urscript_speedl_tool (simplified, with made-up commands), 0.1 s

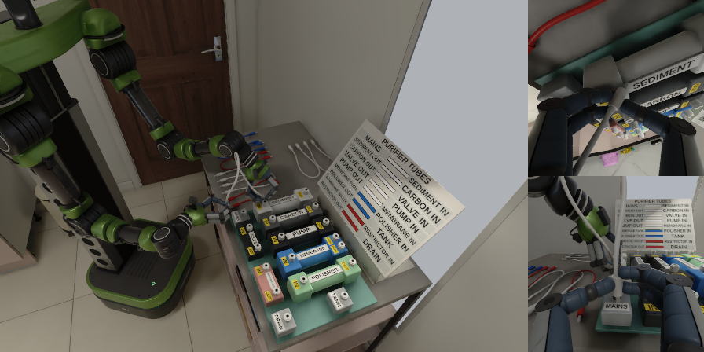R -112 784 667, 92 -2 40, 39 -9 -91, 4, tips 0 -9 124, 12 11 130, -12 12 131. L 7 819 715, 21 88 -42, 96 -26 -7, 7, tips 0 13 130, 12 -12 131, -12 -10 132. Base. Camera 1757, 1 70 72, 100 -1 0

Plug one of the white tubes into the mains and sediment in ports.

right: speedl(in_tool([0.000, 0.000, 0.000, 0.00, 0.00, 0.00]), a=5)
right: rq_move(255)
right: set_thumb([0.000, 0.000, 0.000])
right: set_index([0.000, 0.000, 0.000])
right: set_middle([0.000, 0.000, 0.000])
left: speedl(in_tool([0.000, 0.000, 0.000, 0.00, 0.00, 0.00]), a=5)
left: rq_move(255)
left: set_thumb([0.000, -0.017, 0.004])
left: set_index([0.000, 0.015, 0.004])
left: set_middle([0.000, -0.036, 0.002])
set_base([0.000, 0.000, 0.00])
